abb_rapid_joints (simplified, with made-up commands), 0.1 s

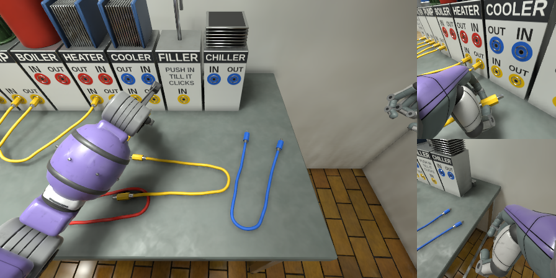R joints 91 89 -72 94 116 -65 -1, 422 -400 191, -26 42 -87, 96 17 -20, 16, tips 17 25 106, 17 69 108, 6 43 75, -10 40 66. L joints 45 25 -29 107 -4 -90 96, 564 194 59, 40 -25 -88, -52 -85 0, 3, tips 18 -34 106, 18 -59 108, 7 -44 62, -10 -43 55. Torso joints 469. Base. Head 0 52. Camera 143 0 500, 62 0 -79, 0 -100 0
T_ROB_R: MoveAbsJ [91.5,89.5,-71.9,93.8,116.4,-64.6,-0.6], v10, fine, tool0;
T_ROB_R: g_MoveTo 16.1;
T_ROB_R: Set_thumb [17.2,25.1,106.0];
T_ROB_R: Set_index [17.0,69.0,107.9];
T_ROB_R: Set_middle [6.4,43.3,74.5];
T_ROB_R: Set_ring [-10.0,40.1,66.1];
T_ROB_L: MoveAbsJ [45.1,24.6,-29.4,106.9,-4.0,-89.6,96.5], v10, fine, tool0;
T_ROB_L: g_MoveTo 2.9;
T_ROB_L: Set_thumb [18.0,-33.8,105.8];
T_ROB_L: Set_index [18.3,-59.0,108.4];
T_ROB_L: Set_middle [6.7,-44.3,61.9];
T_ROB_L: Set_ring [-10.4,-43.1,55.2];
Set_torso [469.0];
Set_base [0.0,0.0,0.0];
Set_head [0.0,51.9];

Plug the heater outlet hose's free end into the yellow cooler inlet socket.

T_ROB_R: g_MoveTo 16.4;
T_ROB_R: Set_thumb [17.2,25.0,106.0];
T_ROB_R: Set_middle [6.5,43.3,73.8];
T_ROB_R: Set_ring [-10.0,40.1,66.2];
T_ROB_L: MoveAbsJ [50.0,20.5,-29.1,101.2,-8.9,-100.4,100.8], v300, fine, tool0;
T_ROB_L: g_MoveTo 0.0;
T_ROB_L: Set_thumb [20.0,-52.8,94.9];
T_ROB_L: Set_index [22.3,-39.1,95.4];
T_ROB_L: Set_middle [6.7,-45.7,62.4];
T_ROB_L: Set_ring [-10.4,-43.2,54.9];
Set_base [-0.1,0.0,0.0];
Set_head [0.1,51.9];
